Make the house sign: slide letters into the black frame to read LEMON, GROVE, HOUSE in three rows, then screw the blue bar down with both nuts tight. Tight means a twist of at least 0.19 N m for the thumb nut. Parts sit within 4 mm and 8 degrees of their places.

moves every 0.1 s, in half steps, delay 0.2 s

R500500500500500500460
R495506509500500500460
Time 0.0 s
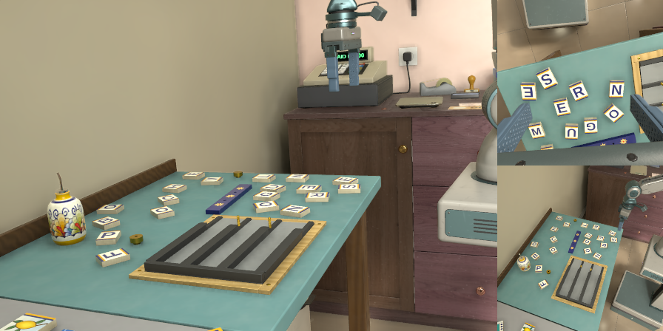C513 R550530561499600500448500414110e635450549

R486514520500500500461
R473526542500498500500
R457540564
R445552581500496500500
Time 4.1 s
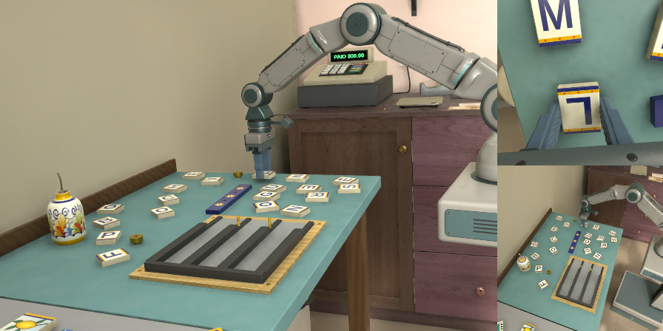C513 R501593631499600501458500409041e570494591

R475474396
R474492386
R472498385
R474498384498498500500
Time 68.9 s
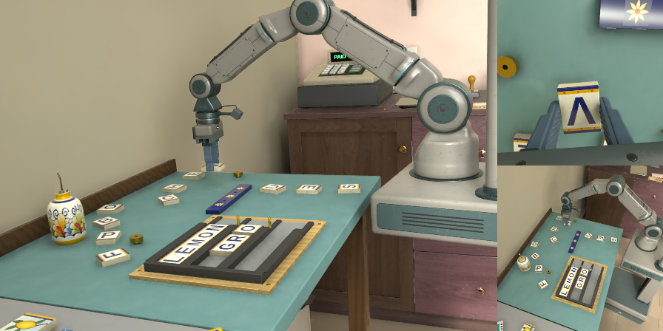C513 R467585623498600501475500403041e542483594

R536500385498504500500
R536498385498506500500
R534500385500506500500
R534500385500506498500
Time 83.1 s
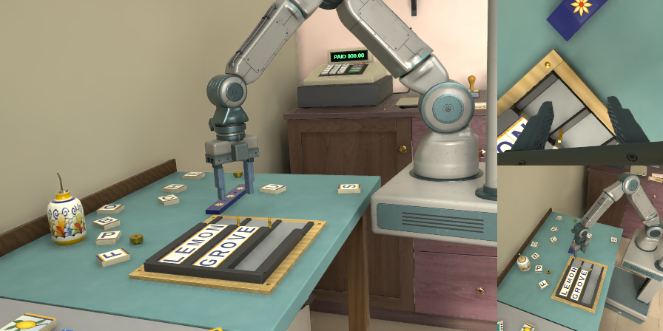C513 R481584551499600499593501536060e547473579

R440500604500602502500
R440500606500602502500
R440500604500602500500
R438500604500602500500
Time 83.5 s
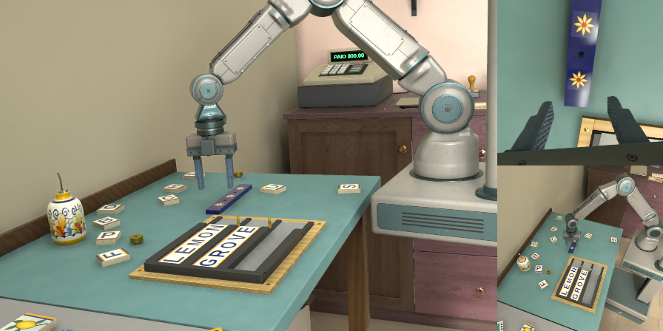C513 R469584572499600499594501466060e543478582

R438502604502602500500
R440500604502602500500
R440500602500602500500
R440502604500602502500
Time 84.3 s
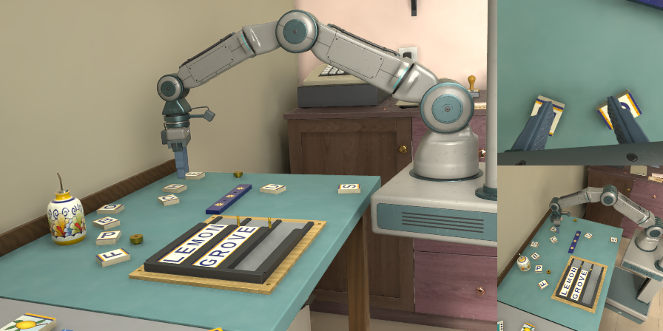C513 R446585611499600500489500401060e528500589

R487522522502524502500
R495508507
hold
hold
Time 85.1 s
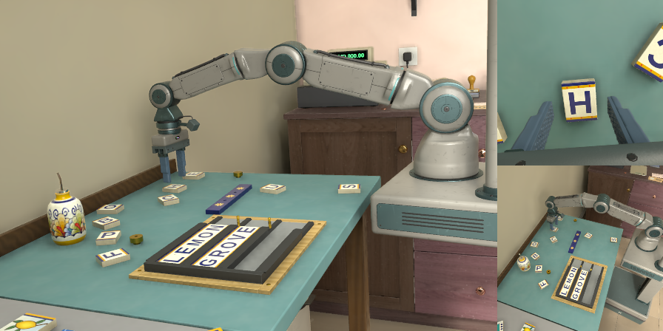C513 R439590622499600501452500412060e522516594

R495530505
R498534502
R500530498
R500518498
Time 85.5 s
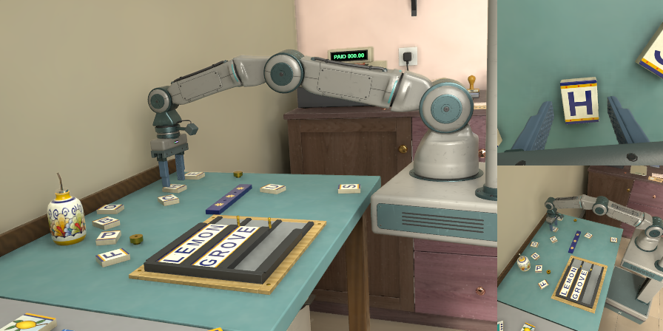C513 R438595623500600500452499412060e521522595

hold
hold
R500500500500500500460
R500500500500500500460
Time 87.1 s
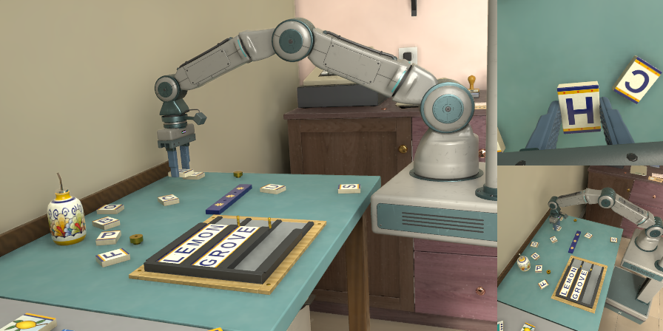C513 R448585609499600500453499412041e530494585

R568500411500498498500
R568500409500498498500
R568500409
R568500411500498498500
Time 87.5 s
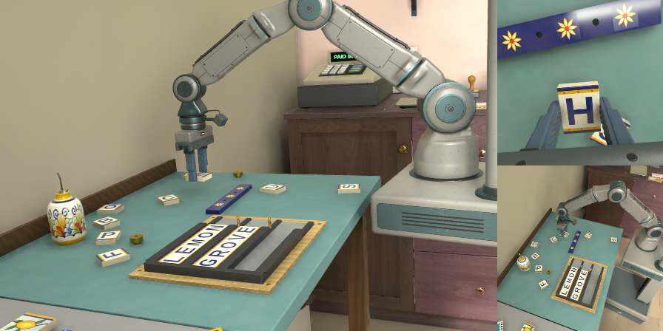C513 R462584591499600500455500411041e539480575

R568500411500496498500
R566500411
R568498411
R568498411498498500500
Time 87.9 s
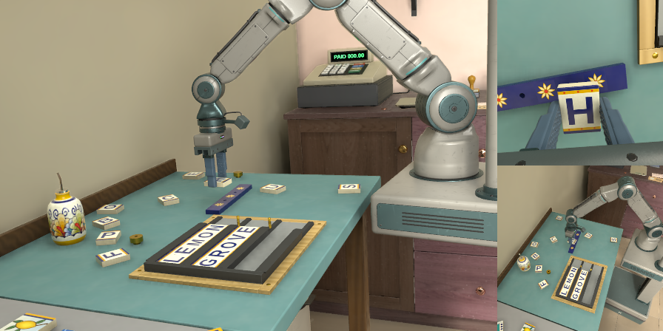C513 R476585573499600500457500410041e548472567

R568500411e543472456
R568500409500496500500e541476457
R566500409e540478461
R568500409e538480467
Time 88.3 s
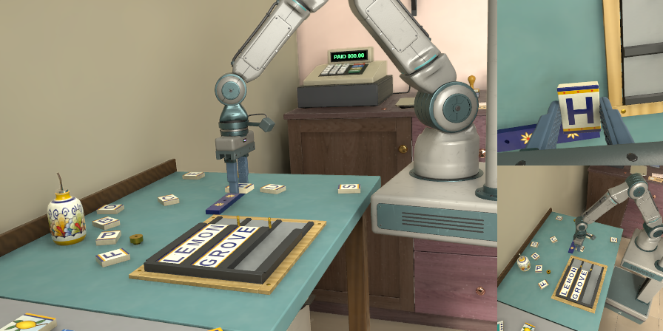C513 R489585555499600500458499409041e557466559

R566500413500498500500e538484467
R568502411e534486468
R564506414498496498500e528490468
R552514431
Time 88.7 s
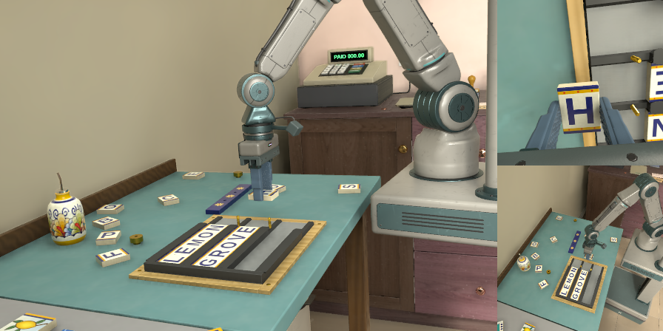C513 R503585537499600500460500408041e565462552

R535520453
R517516476500500500500
hold
hold
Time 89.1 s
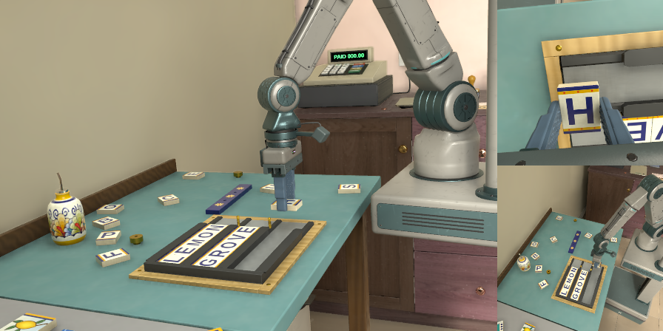C513 R513588524500600499461499408041e567462547

hold
R500520502
R500540502500500498500
R500546502
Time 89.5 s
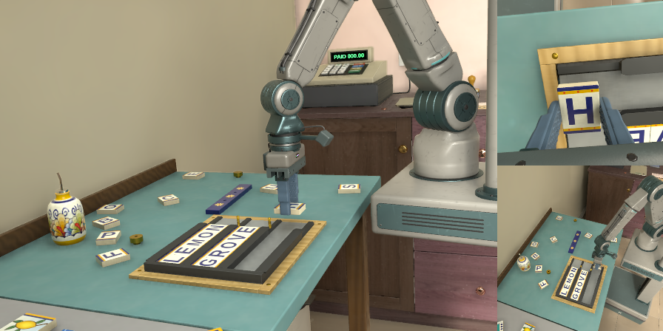C513 R513588524499600500461499408041e566463547

R498534498
R497518494
R494508487500500500510
R488502471500500500507
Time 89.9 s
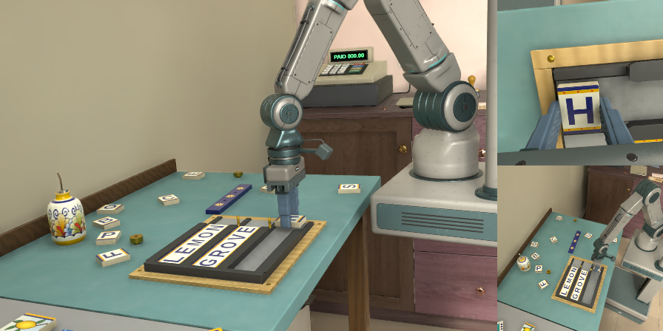C513 R513596524500600499461500408041e561466545

R483502456
R477500442
R475500443
R478500454
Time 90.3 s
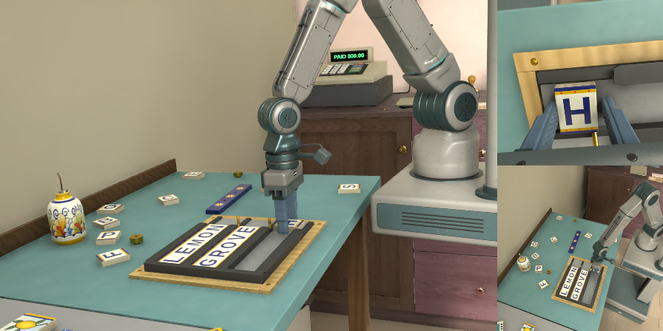C513 R510596518500600500461500408046e559469541

R489500475
R497500488
hold
hold
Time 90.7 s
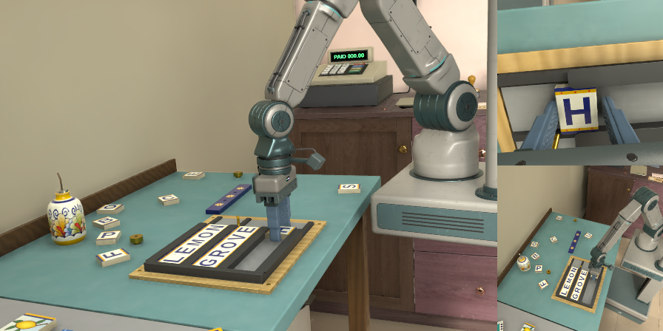C513 R507596510500600500461500408048e558471538

hold
hold
R500480502
R497458506
R475444523502500504500
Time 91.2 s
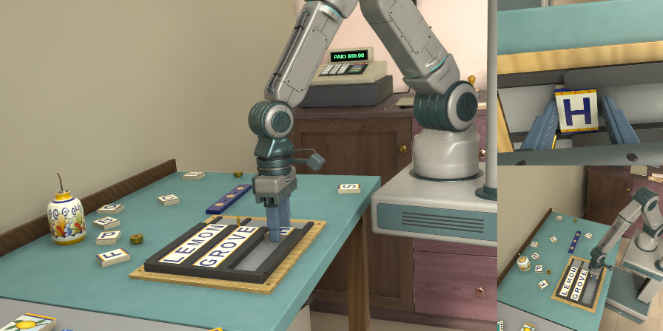C513 R507595509500600500461500408048e558470538

R449446541503498508512
R424462554505496509500
R413480561505494511500
R407494566506496513500
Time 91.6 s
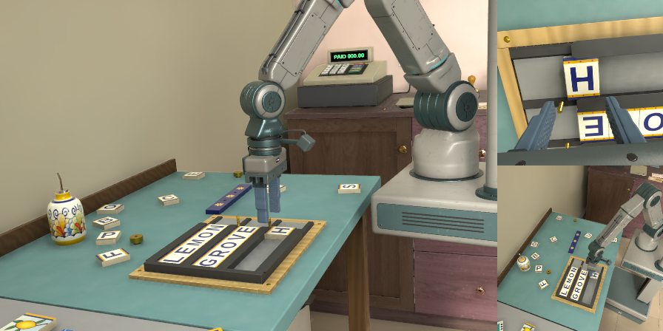C513 R498585516496600501462500407060e560467542

R407498568504496514500
R407500568504496514500
R407500568506494513500
R407500566506494513500
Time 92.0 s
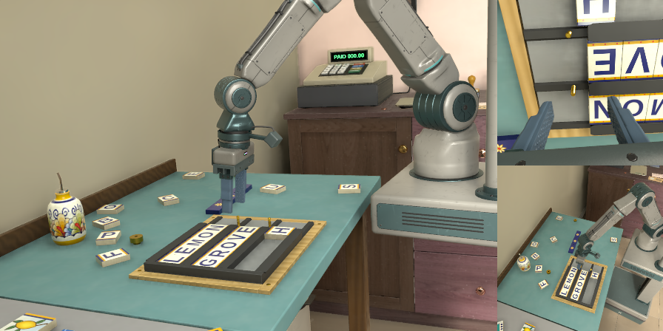C513 R479584529487599504465499406060e553471546

R407500566504496514500
R407500568504496514500
R406500568504496514500
R407498566506496513500
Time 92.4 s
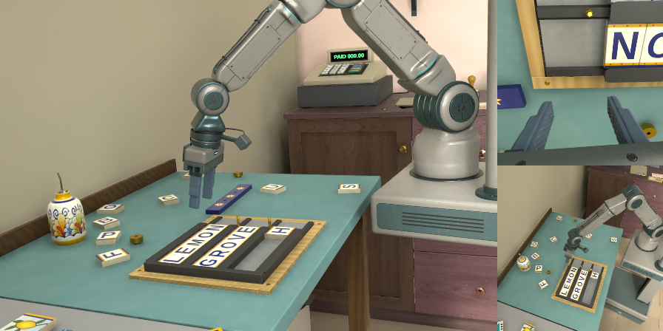C513 R460584542478597507468499405060e545477550

R407500566504496514500
R407500566504494514500
R407500568504494514500
R407500566504496516500
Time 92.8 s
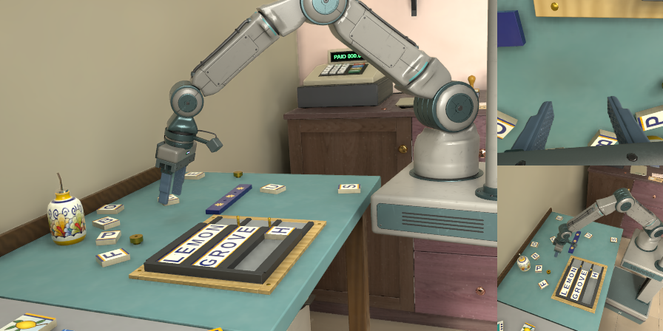C513 R442584555470595508472499404060e536485556

R409500565504496516500
R407500566504496514500
R407500568504496514500
R407504566504494514500
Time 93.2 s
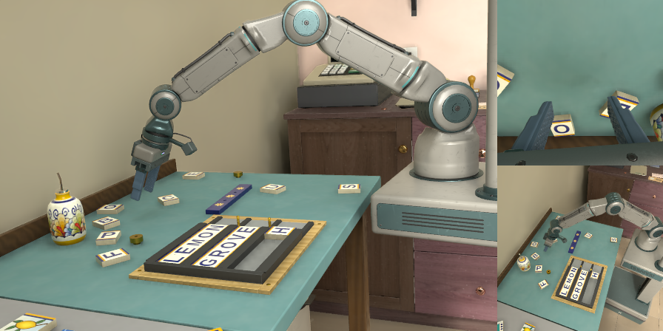C513 R423584569461591510475499403060e527496563

R413510563504494514500
R430518551501496512500
R452526536501498510500
R476518517
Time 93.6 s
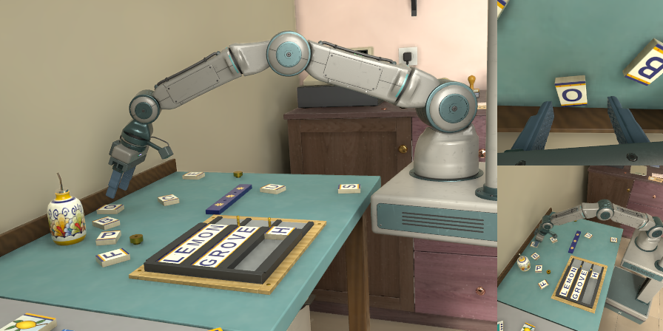C513 R406586581453588510478499403060e519513571

hold
R498498498
hold
hold
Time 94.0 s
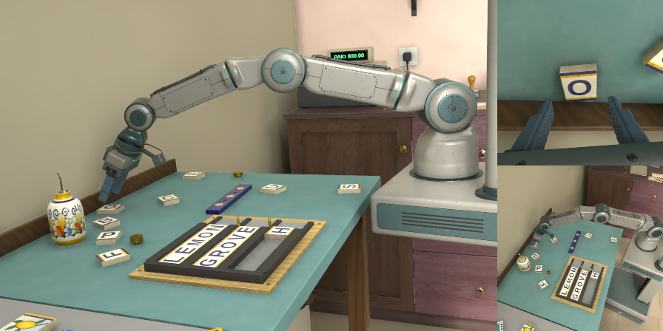C513 R403589583451586510478499402060e518518573

hold
R500520500
R500538500
R500546500
R500532500
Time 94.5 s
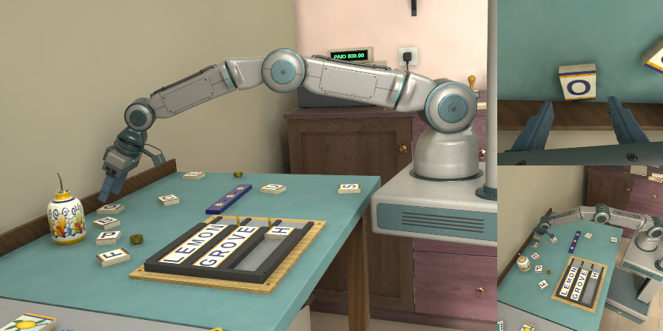C513 R403591583451586510478499402060e517520572

R500520500
R500508500
hold
R502498500500500500460
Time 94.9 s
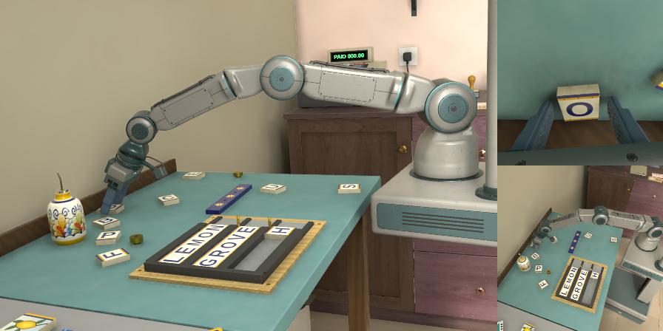C513 R402597583451586510478499402060e516523572

R500498500500500500460
R500498500500500500460
R500500500500500500490
R500500500500500500490
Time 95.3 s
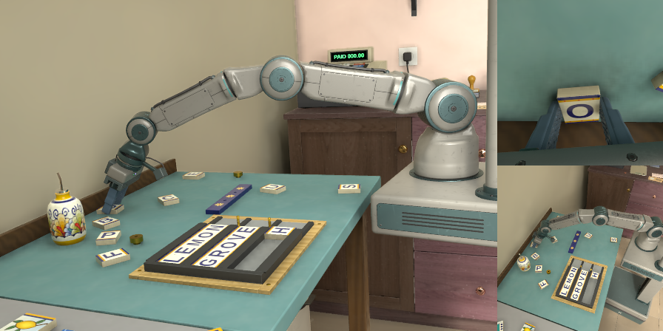C513 R402597583451586510478499402041e516522572

R500500500500500500490
hold
hold
hold
hold
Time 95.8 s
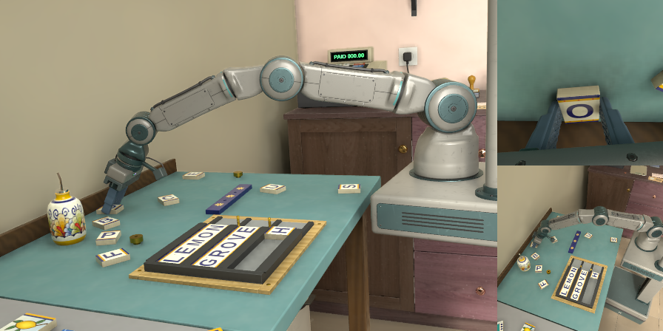C513 R402597583451586510478499402041e516523572

R500478502
R506456499500498500500
R527436487500480500500
R555436471500460500500
R582450458500438500500
R602474447500422498500
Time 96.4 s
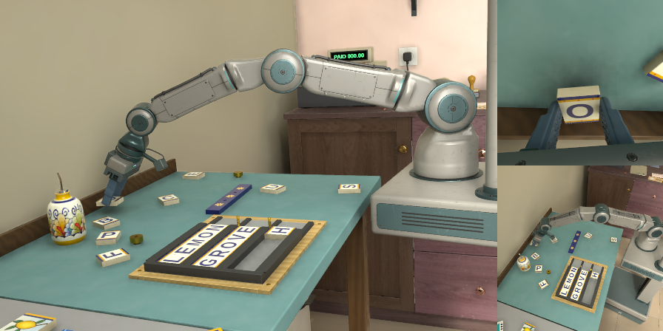C513 R405588581450586506486499401041e521509575

R610492440500414498500
R611496438498412498500
R611498438498412498500
R611500438498412498500
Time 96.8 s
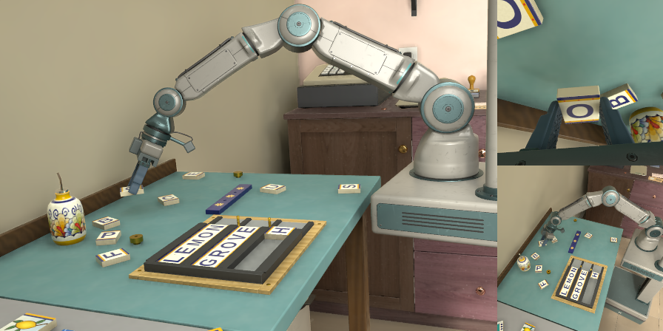C513 R425583571453586482537501407041e533492591

R611502438500414500500
R612502440500414500500
R612502440500412498500
R612500442498412498500
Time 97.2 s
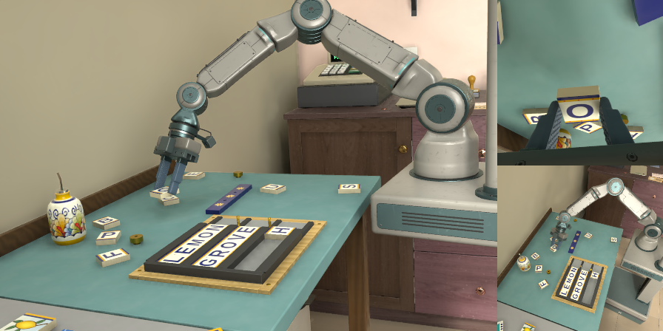C513 R447583559471586459583501444041e540491605

R612502440498412498500
R612502440500414498500
R612502440500414498500
R612502440500414498500
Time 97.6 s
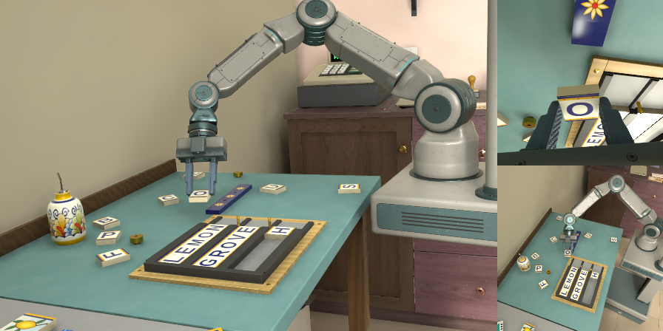C513 R470583547499587450600502501041e542493610

R610502440500414498500
R610500440502414498500
R608504441500414498500
R602508445500420500500
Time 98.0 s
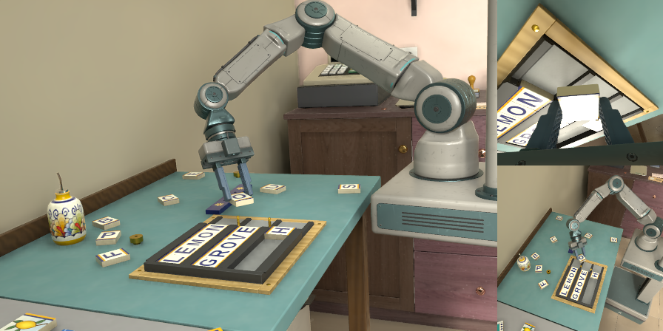C513 R489583537524587456587501550041e540494609

R582516458500438500500
R555518469500458500500
R526514485500478498500
R509506495
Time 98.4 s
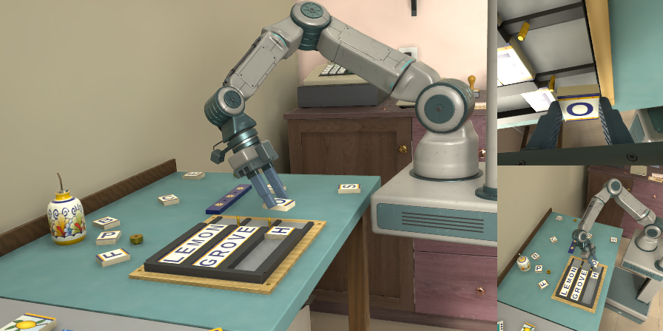C513 R511585525543587477545501589041e534495600

hold
hold
hold
R500518500500500498500
